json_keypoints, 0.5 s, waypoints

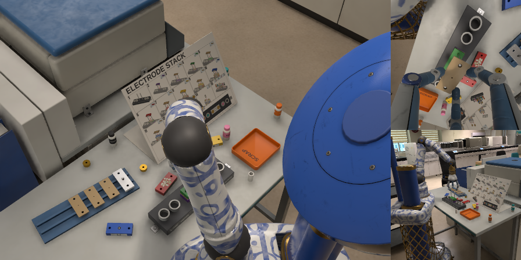R 127 -307 1008, 0 1 -100, 66 -76 -1, 47, tips 0 -32 147, 27 16 146, -27 16 147. Base. Camera 173 466 2111, -5 -64 -77, -100 8 0
{"arm": {"points": [127.4, -307.7, 1128.4, 104.8, -281.2, 1008.8, 148.8, -331.8, 1008.1], "thumb": [0.0, -32.4, 146.9], "index": [26.7, 15.6, 146.3], "middle": [-27.0, 15.7, 146.6]}, "base": [0.0, 0.0, 0.000]}

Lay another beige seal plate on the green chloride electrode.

{"arm": {"points": [126.0, -323.5, 1105.2, 109.3, -288.5, 988.6, 143.5, -327.5, 983.7], "thumb": [0.0, -25.3, 144.8], "index": [24.5, 10.9, 145.2], "middle": [-25.4, 12.0, 145.9]}, "base": [0.1, 0.2, 0.000]}
